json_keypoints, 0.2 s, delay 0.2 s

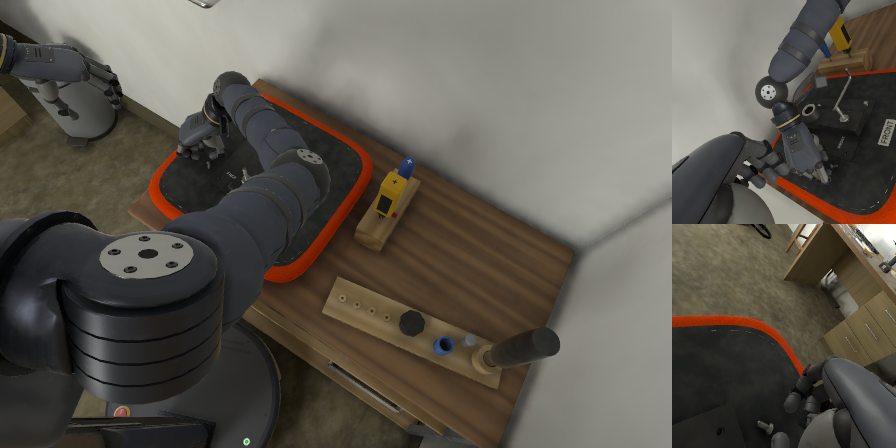R 512 -3 81, 0 -5 -100, -27 96 -5, 11, tips 17 28 106, 17 65 108, 6 44 74, -10 40 66, -22 39 59. L 441 132 300, 6 -9 -99, -54 84 -10, 61, tips 15 -9 125, 21 -85 126, 4 -85 125, -12 -86 122, -27 -88 109. Base. Camera 22 -361 902, 43 3 -90, 19 -98 6
{"right": {"points": [512.4, 3.0, 201.3, 516.2, -18.0, 82.2, 507.8, 11.7, 80.7], "thumb": [17.4, 28.4, 106.2], "index": [17.5, 65.0, 107.8], "middle": [6.4, 43.6, 73.8], "ring": [-9.7, 40.0, 66.2], "little": [-21.6, 39.2, 59.2]}, "left": {"points": [433.7, 142.0, 419.0, 418.9, 165.6, 295.4, 462.6, 97.7, 303.9], "thumb": [14.6, -8.9, 124.7], "index": [21.0, -85.0, 125.7], "middle": [4.1, -85.2, 125.3], "ring": [-12.4, -86.0, 121.6], "little": [-27.2, -87.8, 109.4]}, "base": [0.0, 0.0, 0.000]}

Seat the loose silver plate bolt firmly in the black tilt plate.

{"right": {"points": [515.1, -8.7, 195.1, 519.4, -16.3, 74.4, 504.9, 11.3, 76.2], "thumb": [17.4, 29.0, 106.6], "index": [17.3, 64.9, 107.6], "middle": [6.4, 43.5, 73.2], "ring": [-9.8, 40.0, 65.6], "little": [-21.0, 38.8, 58.8]}, "left": {"points": [433.7, 141.9, 419.0, 418.9, 165.6, 295.4, 462.5, 97.6, 303.9], "thumb": [14.7, -8.6, 124.7], "index": [20.9, -85.7, 125.7], "middle": [4.1, -85.1, 125.3], "ring": [-12.4, -85.8, 121.6], "little": [-27.2, -87.6, 109.4]}}
